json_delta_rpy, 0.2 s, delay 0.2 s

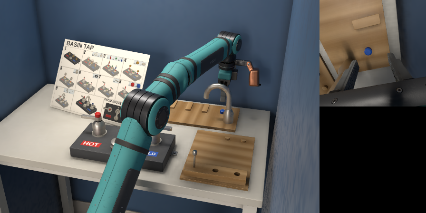R 944 -256 89, 0 0 -100, 100 4 0, 61. Camera -547 -460 837, 84 27 -47, 31 -95 0

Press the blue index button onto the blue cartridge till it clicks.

{"arm": {"position": {"x": -0.1, "y": -0.1, "z": -18.6}}}
